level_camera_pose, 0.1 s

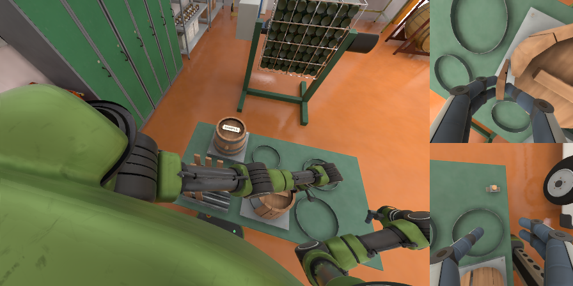R 692 739 -11, 11 94 -33, -26 -30 -92, 59, tips 0 -39 145, 12 37 146, -12 37 146. L 443 799 185, 24 97 3, -96 24 -11, 8, tips 0 12 145, 12 -13 146, -12 -13 147. Base. Camera 1004, 0 86 51, 100 0 0
R673685247511594467474470408059t500500500i500500500m500500500 L611700296524597503404524489008t500500500i500500500m500500500 B500500500

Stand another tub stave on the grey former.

L608701295524597503403524491000t500488495i500510496m500511496
